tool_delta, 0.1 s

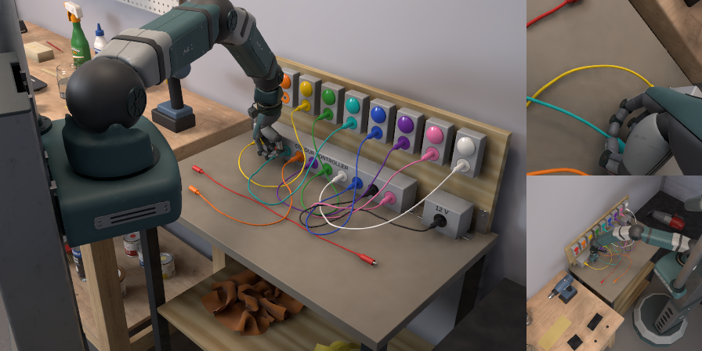R 34 772 1400, 46 83 -33, -51 54 67, 0, tips 18 37 106, 22 52 108, 7 45 63. Base. Camera 1656, 0 51 86, 100 1 0

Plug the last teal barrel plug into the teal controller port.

R496501500t501510495i499490494m500500500
